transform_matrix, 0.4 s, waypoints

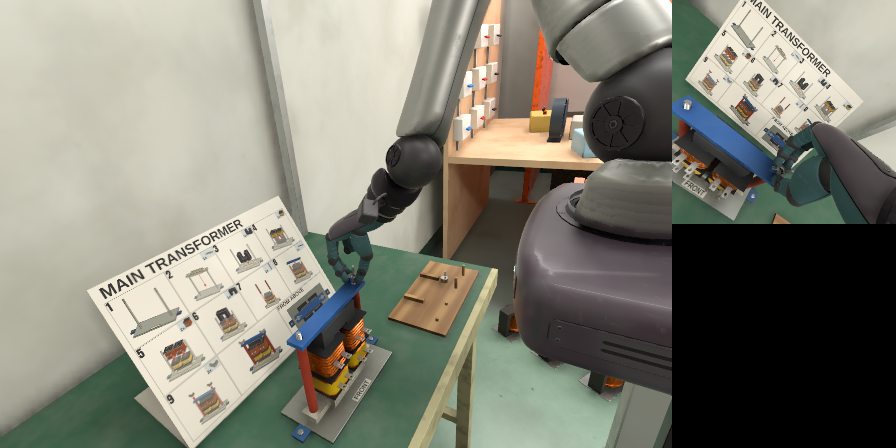R 424 20 189, 1 0 -100, 100 7 1, 9, tips 15 33 124, 23 56 125, 6 58 125, -10 43 56, -22 42 51. Base. Camera 111 461 539, 55 -73 -42, -82 -55 -12
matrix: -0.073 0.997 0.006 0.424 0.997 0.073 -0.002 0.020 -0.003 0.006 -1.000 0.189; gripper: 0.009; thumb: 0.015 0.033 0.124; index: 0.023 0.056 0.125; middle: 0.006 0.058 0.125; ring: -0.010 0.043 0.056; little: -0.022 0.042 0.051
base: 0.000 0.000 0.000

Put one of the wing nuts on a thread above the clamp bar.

matrix: -0.071 0.997 0.007 0.425 0.997 0.071 -0.003 0.019 -0.004 0.007 -1.000 0.189; gripper: 0.018; thumb: 0.015 0.027 0.125; index: 0.024 0.062 0.125; middle: 0.006 0.064 0.125; ring: -0.011 0.042 0.056
